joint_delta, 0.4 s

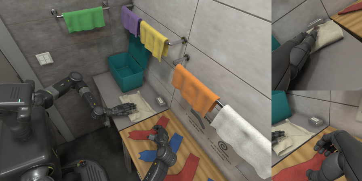R joints 69 41 -51 80 -77 59 -172, 589 -122 929, -24 64 -73, 89 45 11, 47, tips 15 16 124, 21 78 125, 4 78 125, -13 78 121, -28 80 109. L joints 78 45 -102 120 -3 -72 107, 528 122 803, 47 -13 -87, -88 -7 -46, 30, tips 56 -104 74, 27 -143 96, 4 -153 102, -18 -145 97, -39 -123 85. Torso joints 215. Base. Camera 310 -476 1755, 30 61 -73, 90 -44 0

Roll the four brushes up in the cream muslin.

R500500500500500500500501t500500500i500500500m500500500r500500500l500500500 L497499499498497501501501t500500500i500500501m500500500r500500500l500500501
